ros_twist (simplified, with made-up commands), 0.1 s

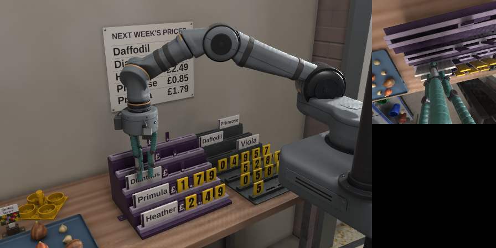R 477 377 132, 0 0 -100, 50 -86 0, 25. Base. Camera -351 717 623, 80 -48 -36, -52 -86 -2

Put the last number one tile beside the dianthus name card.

twist: {linear: {x: 0.004, y: -0.022, z: 0.139}, angular: {x: 0.00, y: 0.00, z: 0.00}}
gripper: {position: 0.030}
cmd_vel: {linear: {x: 0.000, y: 0.000}, angular: {z: 0.00}}
